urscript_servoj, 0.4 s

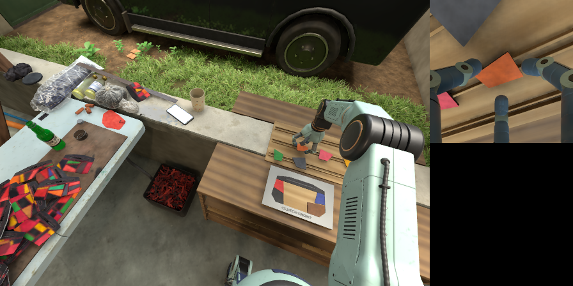R joints -4 68 58 -1 49 -33, 642 43 42, 1 0 -100, 80 60 0, 52, tips 0 -33 147, 29 17 146, -30 17 146. Torso joints 307. Base. Camera 33 239 808, 49 22 -84, 42 -91 0
servoj([-0.0655, 1.1811, 1.0070, -0.0108, 0.8522, -0.5755])
rq_move(162)
set_thumb([0.000, -0.033, 0.147])
set_index([0.029, 0.017, 0.146])
set_middle([-0.030, 0.017, 0.146])
set_torso([0.307])
set_base([0.000, 0.000, 0.0000])

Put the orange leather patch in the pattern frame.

servoj([-0.0665, 1.1963, 0.9987, -0.0116, 0.8441, -0.5717])
rq_move(202)
set_thumb([0.000, -0.021, 0.147])
set_index([0.019, 0.011, 0.146])
set_middle([-0.020, 0.011, 0.146])
